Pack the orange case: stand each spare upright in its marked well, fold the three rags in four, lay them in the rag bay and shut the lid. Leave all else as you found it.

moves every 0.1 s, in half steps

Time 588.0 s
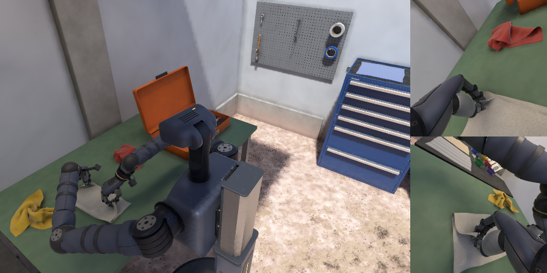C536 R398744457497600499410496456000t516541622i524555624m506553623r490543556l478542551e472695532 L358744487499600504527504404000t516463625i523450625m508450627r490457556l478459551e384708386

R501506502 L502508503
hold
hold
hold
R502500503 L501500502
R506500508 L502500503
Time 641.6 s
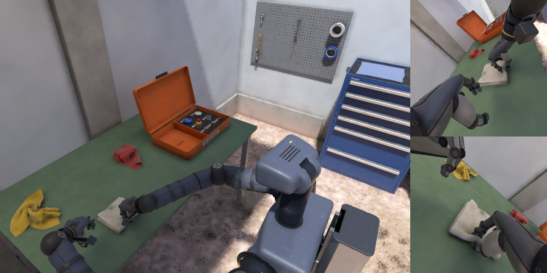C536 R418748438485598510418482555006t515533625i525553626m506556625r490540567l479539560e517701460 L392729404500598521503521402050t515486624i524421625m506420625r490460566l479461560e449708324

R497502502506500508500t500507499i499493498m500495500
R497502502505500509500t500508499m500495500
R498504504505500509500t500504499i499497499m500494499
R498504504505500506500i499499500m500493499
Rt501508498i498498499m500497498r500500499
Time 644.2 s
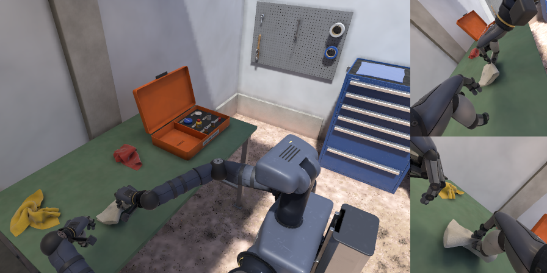C536 R412732443465591524425458550002t514533625i523547625m507552626r490542556l478542551e517696462 L392729404500598521503521402050t515486624i524421625m506420625r490460566l479461560e449708324

hold
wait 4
R498488501
R495476504501500502500
R492464509502500503500e498478501
R490458510502500503500e498472501
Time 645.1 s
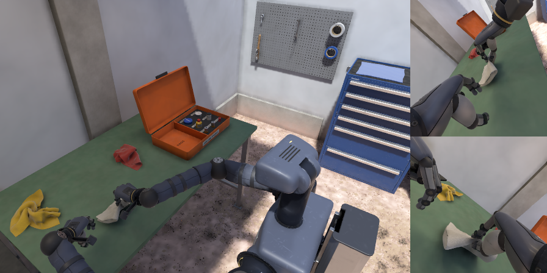C536 R411727444464590524425457550002t514533625i523547625m507552626r490542556l478542551e517693462 L392729404500598521503521402050t515486624i524421625m506420625r490460566l479461560e449708324

R489452511502500503500
R491452512502500503500
R498452517502500503500
R506452521
R518450527501500502500
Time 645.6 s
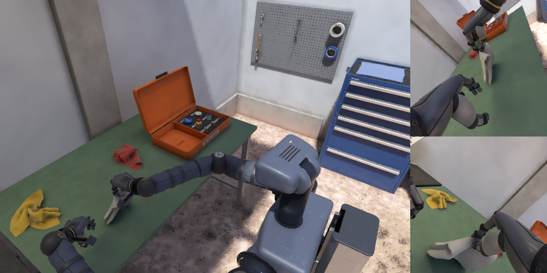C536 R410715448462589526426454549002t513533625i523547625m507552626r490542556l478542551e517687464 L392729404500598521503521402050t515486624i524421625m506420625r490460566l479461560e450708324

R528450534
R535452536e531474547
R539454538e530474545
R543462540e534480547
R547470545e543486553
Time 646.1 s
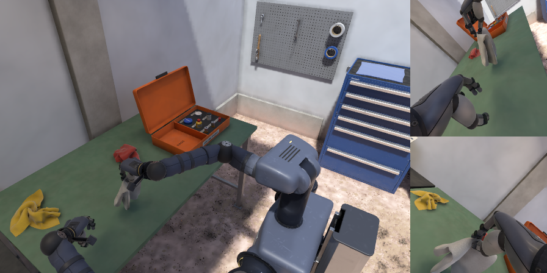C536 R419702457461588526427453549002t513533625i523547625m507552626r490542556l478542551e525681476 L392729404500598521503521402050t515486624i524421625m506420625r490460566l479461560e450708324

R553480550499500498500e546490553
R559490553
R559490553499500498500
R560494555
R560494555499500498500
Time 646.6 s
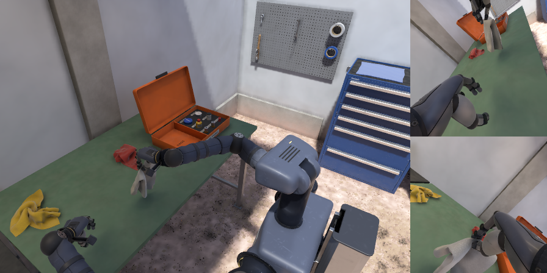C536 R434699471462589526426454549002t513533625i523547625m507552626r490542556l478542551e539681490 L392729404500598521503521402050t515486624i524421625m506420625r490460566l479461560e449708324

R558496556498500497500e561498544
R557496555e563492540
R559494553499500498500 Le498492497
R560494555
R560494555498500497500
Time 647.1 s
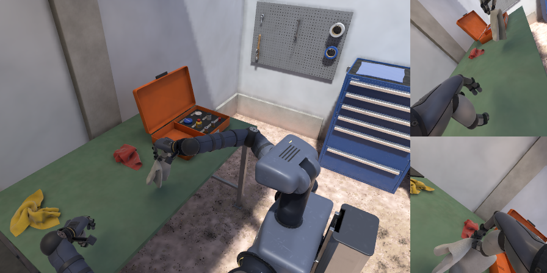C536 R450698486463589525426455550002t513533625i523547625m507552626r490542556l478542551e556680501 L392729404500598521503521402050t515486624i524421625m506420625r490460566l479461560e449707323

R560496555
R558494556
R558496556500500497500
R559496553
R558498556499500498500
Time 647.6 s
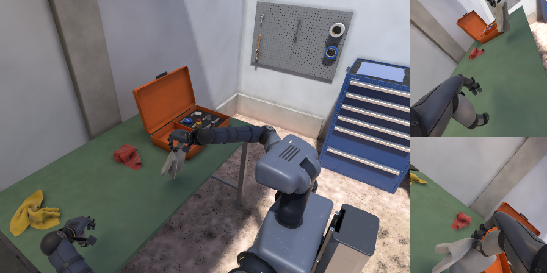C536 R466697501465590524425457550002t513533625i523547625m507552626r490542556l478542551e575682507 L392729404500598521503521402050t515486624i524421625m506420625r490460566l479461560e449707323

R558498556498500497500e570498509
R557498557e570498506
R557498557499500498500e568502503
R557500557e566504500
R557500557499500498500e563500497
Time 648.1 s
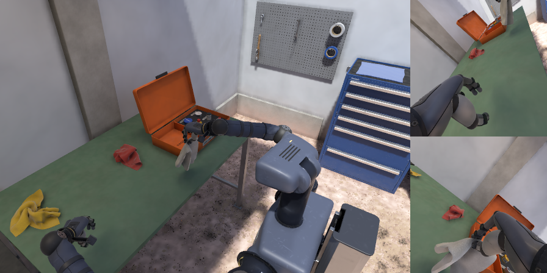C536 R481696516466591523424459550002t513533625i523547625m507552626r490542556l478542551e593682508 L392729404500598521503521402050t515486624i524421625m506420625r490460566l479461560e449707323

R557500557e564498494
R557498557499500498500e562502492
R557498557
R557498557499500498500
R557500557
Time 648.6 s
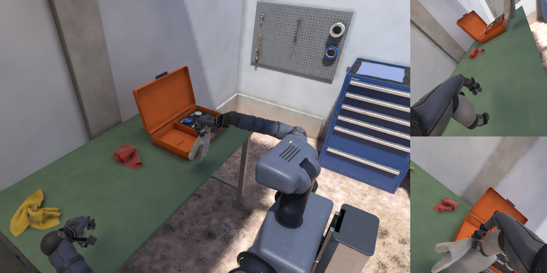C536 R496696532467592522423461551002t513533625i523547625m507552626r490542556l478542551e609683506 L392729404500598521503521402050t515486624i524421625m506420625r490460566l479461560e449707323

R555500556499500498500
R554500554
R549498548499500498500
R540500540
R533500533
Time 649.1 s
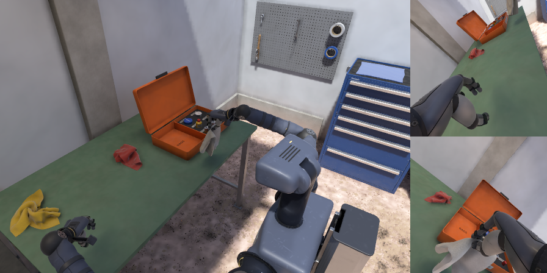C536 R510696545468592521423462551002t513533625i523547625m507552626r490542556l478542551e619684503 L392729404500598521503521402050t515486624i524421625m506420625r490460566l479461560e449707323

R524500525499502498500
R514498515
R505498506500500500500
R502500503
hold
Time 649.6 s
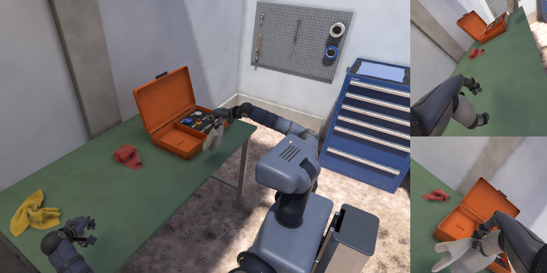C536 R513696549469593521423462552002t513533625i523547625m507552626r490542556l478542551e620684503 L392729404500598521503521402050t515486624i524421625m506420625r490460566l479461560e449707323

hold
hold
hold
Ri499497499
hold
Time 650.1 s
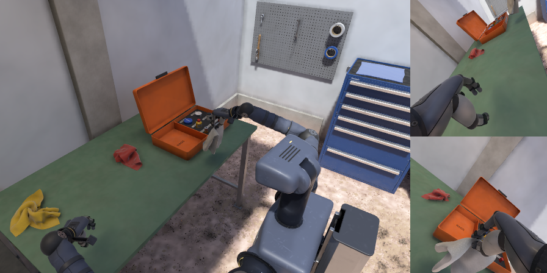C536 R513696549469593521423462552002t513533625i524548625m507552626r490542556l478542551e620684503 L392729404500598521503521402050t515486624i524421625m506420625r490460566l479461560e449707323

hold
hold
Ri498495498
hold
hold
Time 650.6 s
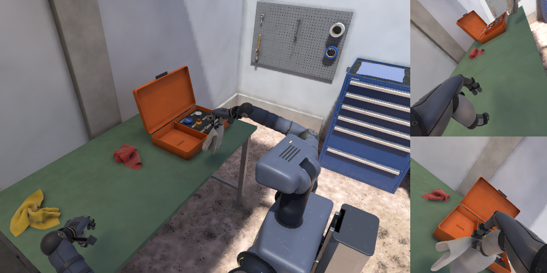C536 R513696549469593521423462552002t514533625i523548625m507552626r490542556l478542551e620684503 L392729404500598521503521402050t515486624i524421625m506420625r490460566l479461560e449707323

hold
hold
hold
hold
hold
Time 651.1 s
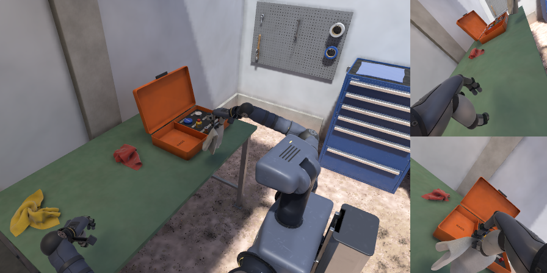C536 R513696549469593521423462552002t514533625i523548625m507552626r490542556l478542551e620684503 L392729404500598521503521402050t515486624i524421625m506420625r490460566l479461560e449707323

hold
hold
hold
hold
R500492500499500498500
R499486498496500495500
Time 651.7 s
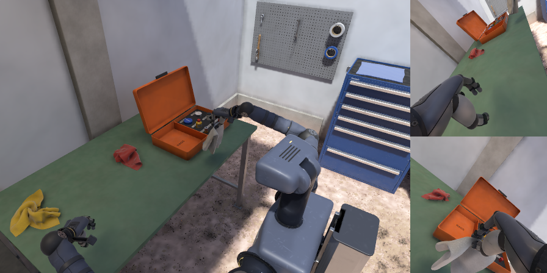C536 R513695549470593520423463552002t514533625i523548625m507552626r490542556l478542551e620684503 L392729404500598521503521402050t515486624i524421625m506420625r490460566l479461560e449707323

R499480498495500494500
R499480498495500494500
R500482500498500494500
R500488500499500496500
R500492500499500498500
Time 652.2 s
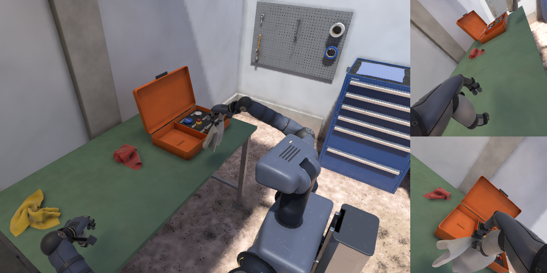C536 R513692549474595518421469553002t514533625i523548625m507552626r490542556l478542551e616682504 L392729404500598521503521402050t515486624i524421625m506420625r490460566l479461560e449707323

hold
hold
hold
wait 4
B507500500
B520500500
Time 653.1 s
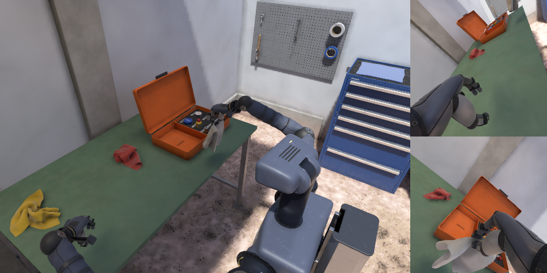C536 R512691549474595518421468553002t514533625i523548625m507552626r490542556l478542551e615682505 L391728405499598521503521402050t515486624i524421625m506420625r490460566l479461560e449707324

B535500500
B547500500
B555500500
B559500500
B559500500
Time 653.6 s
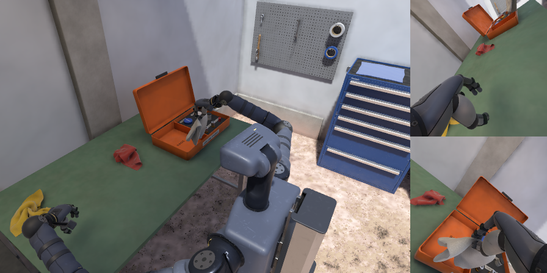C536 R489691564474595517421469553002t514533625i523548625m507552626r490542556l478542551e594682518 L368729420500598521503521402050t515486624i524421625m506420625r490460566l479461560e428707337

B555500500
B546500500
B533500500
B518500500
hold
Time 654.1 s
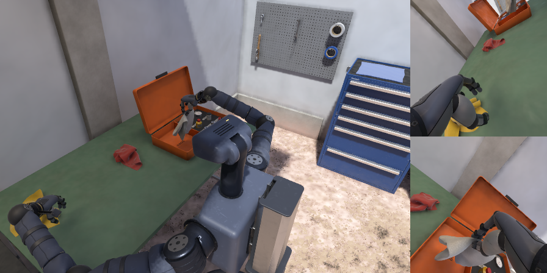C536 R473692575475595517421469553002t514533625i523548625m507552626r490542556l478542551e577682530 L352730430500598521503521402050t515486624i524421625m506420625r490460566l479461560e410707349

hold
R503498498
hold
hold
hold
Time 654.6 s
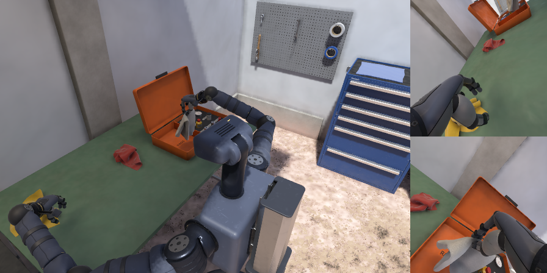C536 R474692574474595517421469553002t514533625i523548625m507552626r490542556l478542551e577682530 L353729430500598521503521402050t515486624i524421625m506420625r490460566l479461560e410707349

hold
hold
hold
hold
hold
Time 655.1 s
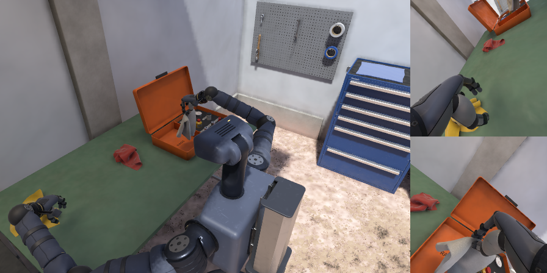C536 R474692574474595517421469553002t514533625i523548625m507552626r490542556l478542551e577682530 L353729430500598521503521402050t515486624i524421625m506420625r490460566l479461560e410707349

hold
hold
hold
hold
hold
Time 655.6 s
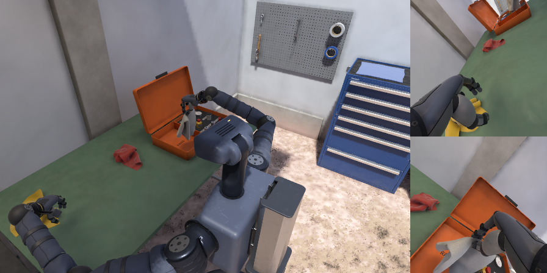C536 R474691574474595517421469553002t514533625i523548625m507552626r490542556l478542551e577682530 L353729430500598521503521402050t515486624i524421625m506420625r490460566l479461560e410707349

hold
hold
hold
hold
hold
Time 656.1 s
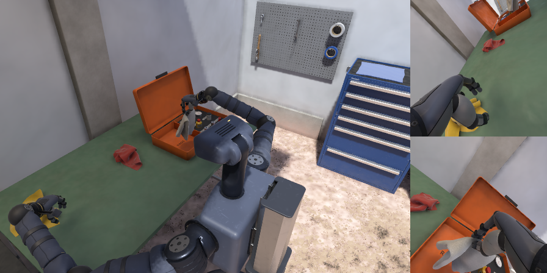C536 R474691574474595517421469553002t514533625i523548625m507552626r490542556l478542551e577682530 L353729430500598521503521402050t515486624i524421625m506420625r490460566l479461560e410707349

hold
hold
hold
hold
hold
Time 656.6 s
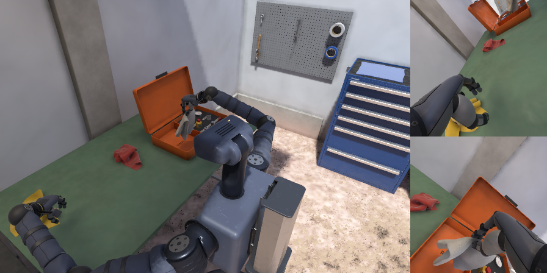C536 R474691574474595517421469553002t514533625i523548625m507552626r490542556l478542551e577682530 L353729430500598521503521402050t515486624i524421625m506420625r490460566l479461560e410707349

hold
hold
hold
hold
hold
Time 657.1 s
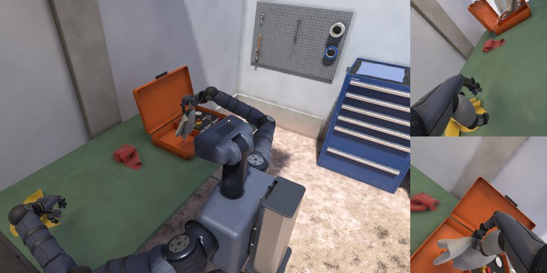C536 R474691574474595517421469553002t514533625i523548625m507552626r490542556l478542551e577682530 L353729430500598521503521402050t515486624i524421625m506420625r490460566l479461560e410707349

hold
hold
hold
hold
hold
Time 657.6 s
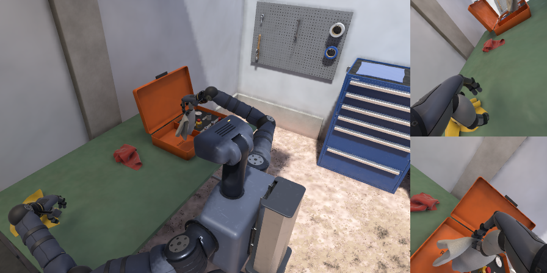C536 R474691574474595517421469553002t514533625i523548625m507552626r490542556l478542551e577682530 L353729430500598521503521402050t515486624i524421625m506420625r490460566l479461560e410707349

R502510499
R502522499500502500500
R503538498500504500500
R503548498500506500500
R503556498500506500500
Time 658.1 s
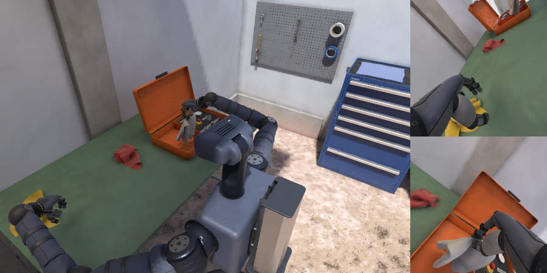C536 R474699574475595518422469555002t514533625i523548625m507552626r490542556l478542551e579684529 L353729430500598521503521402050t515486624i524421625m506420625r490460566l479461560e410707349

R502558499500506500500
R497552502500506500500
R488544507499504498500
R480536513
R473530518498500497500
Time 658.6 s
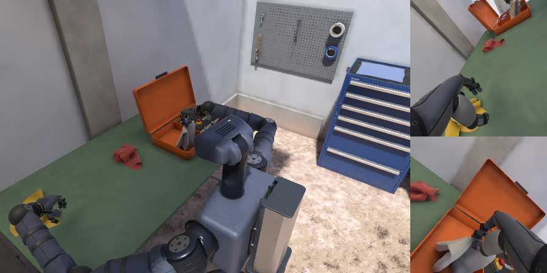C536 R472713576477595518424470558002t513533625i523548625m507552626r490542556l478542551e578686529 L353729430500598521503521402050t515486624i524421625m506420625r490460566l479461560e410707349

R472526519
R469526519498500497500
R470526520
R472526519499500498500
R472526519499498498500
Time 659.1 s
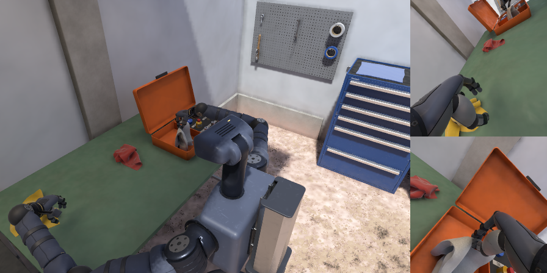C536 R464720581479596516423473559002t513533625i523548625m507552626r490542556l478542551e569688532 L353729430500598521503521402050t515486624i524421625m506420625r490460566l479461560e410707349

R472526519498498497500
R472526519
R472528519499498498500e464504505
R473530518500498497500e464500505
R475530517500498497500
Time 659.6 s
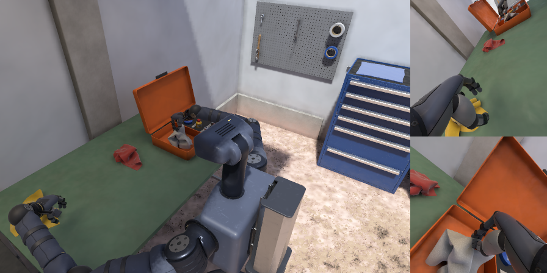C536 R456728586481597514422476557002t513533625i523548625m507552626r490542556l478542551e559689534 L353729430500598521503521402050t515486624i524421625m506420625r490460566l479461560e410707349

R477532515498498497500
R478532514498496497500
R481532515
R484532512499498498500
R485530509499498498500
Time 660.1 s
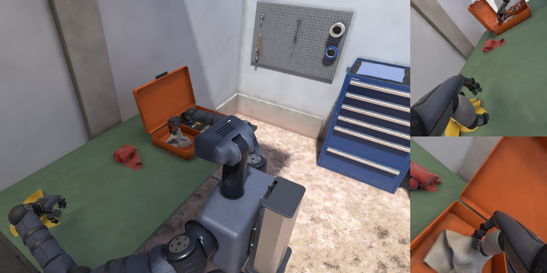C536 R451736590483598511420480556002t513533625i523548625m507552626r490542556l478542551e550692534 L353729430500598521503521402050t515486624i524421625m506420625r490460566l479461560e410707349

R487528510499498498500
R490530507498498497500
R490530507
R491522505
R494516502499500498500
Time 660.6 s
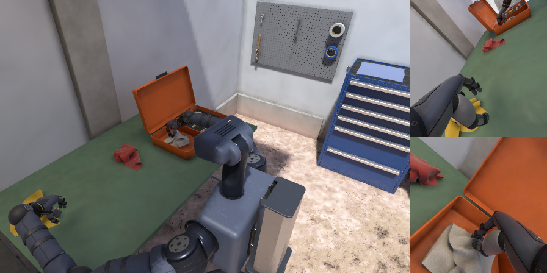C536 R448743591485598510419482555002t513533625i523548625m507552626r490542556l478542551e545695533 L353729430500598521503521402050t515486624i524421625m506420625r490460566l479461560e410707349

R498510501
hold
hold
hold
R502496499 L508496504
R503490498 L517492512
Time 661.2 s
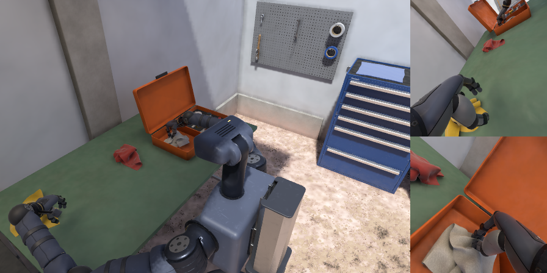C536 R448744591485598509418483555002t513533625i523548625m507552626r490542556l478542551e544696533 L353729430500598521503521402050t515486624i524421625m506420625r490460566l479461560e410707349

R508482497 L529486518503502500500
R509474495500502500500 L540480525503504500500
R510468493500504500500 L548476529504504499500
R511466491500504500500 L551474534504504499500
R512466493500504500500 L554474534504504499500
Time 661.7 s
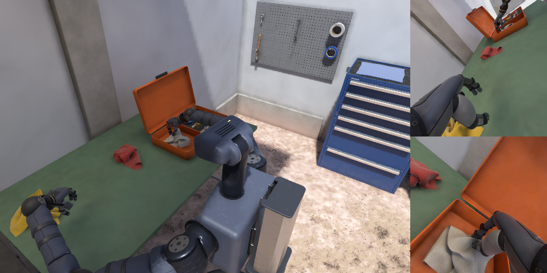C536 R451737590486598510420482557002t513533625i523548625m507552626r490542556l478542551e548693534 L364724437500597523500523403050t515486624i524421625m506420625r490460566l479461560e411709347

R511468491500504500500 L555474536504506499500
R513468490500504500500 L555480536504506499500
R514470492499504498500 L555484536503504500500
R515472491499504498500 L556490537503504500500e501502504
R514474489499506498500 L558492539504506499500
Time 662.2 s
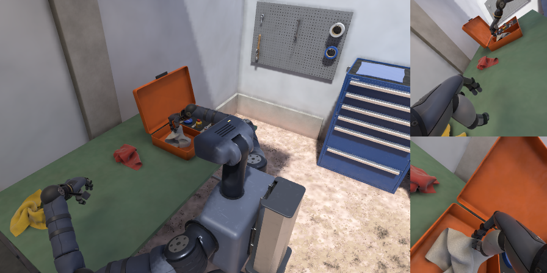C536 R454729588487599510422483560002t513533625i523548625m507552626r490542556l478542551e552690534 L379719447501596526496526404050t515486624i524421625m506420625r490460566l479461560e411710349

R514474489499506498500 L559494538504506499500
R514476489499504498500 L559496538504506499500
R517476489499504498500 L556498537504506499500
R517474489499506498500 L556498537504506499500
R514474489499506498500 L558496539504506499500
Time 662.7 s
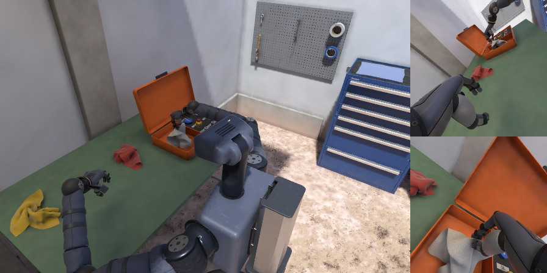C536 R458722585488599510425484564002t513533625i523548625m507552626r490542556l478542551e556688534 L394718457503595530491530405050t515486624i524421625m506420625r490460566l479461560e411713353

R514476489499504498500 L558496539504506499500
R516476488499504498500 L558496539504506499500
R517474489499506498500e514486499 L558496536504504499500
R517474489499508498500e513486500 L558496536504504499500
R517474489499508498500e510488497 L558498536503506500500
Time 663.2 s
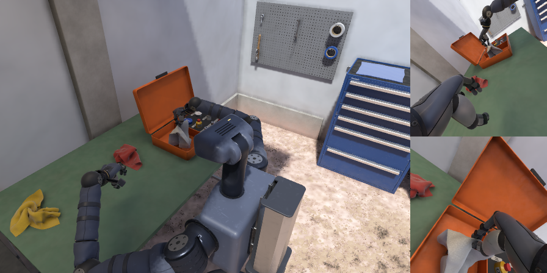C536 R463716582490599510428486568002t513533625i523548625m507552625r490542556l478542551e560685534 L410716468505594533487534407050t515486624i524421625m506420625r490460566l479461560e412714359

R516476488498508497500 L559500538503506500500
R516474488495510496500 L559498538503506500500
R516472488495512496500 L558498536504506499500
R519472488498512497500 L558500533504506499500
R517474489498510497500 L556500533502506499500
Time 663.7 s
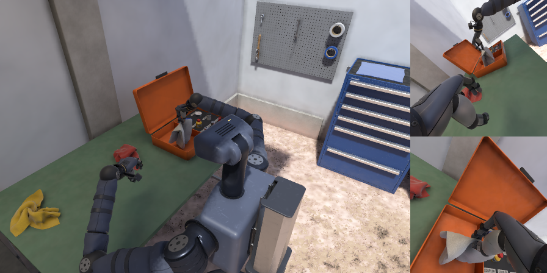C536 R467709579493599508435489575002t513533625i523548625m507552625r490542556l478542551e562682533 L426716478507593535481536409050t515486624i524421625m506420625r490460566l479461560e414717368

R515478491498510497500 L552500531502506499500
R513482490498508497500 L544500527
R511484491498506497500 L534500522503502500500
R508488494498504497500 L524498515e501496514
R504492495497504500500 L516500508500502500500
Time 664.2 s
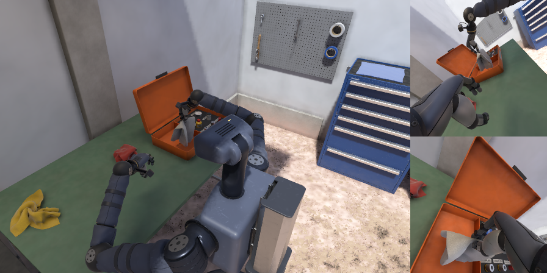C536 R471704577496600506440493580002t513533625i523548625m507552625r490542556l478542551e562681533 L436716484508593536479537410050t515486624i524421625m506420625r490460566l479461560e415717375

L508500504
hold
hold
hold
hold
